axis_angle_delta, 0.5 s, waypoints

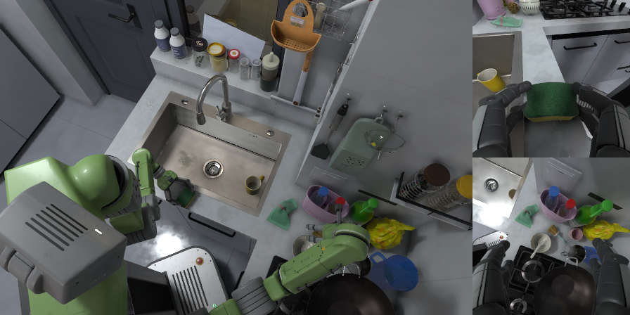R 639 -76 1174, 20 23 -95, 93 -36 11, 126, tips 18 -74 147, 18 74 147, -18 74 147, -18 -74 147. L 217 330 827, 42 -71 -57, -86 -51 0, 63, tips 19 40 147, 18 -39 147, -18 -39 146, -18 41 146. Camera 292 -154 2217, 14 38 -91, 93 -37 -1

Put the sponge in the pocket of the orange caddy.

right position: 0.1 0.0 0.0; rotation: 0.97 -0.23 0.10 0.1
left position: 7.0 -7.3 -0.1; rotation: -0.08 -0.04 -1.00 5.5; gripper: 6.3; thumb: 0.0 0.0 0.1; index: 0.0 0.0 0.0; middle: 0.0 0.2 0.1; ring: 0.0 -0.7 0.1
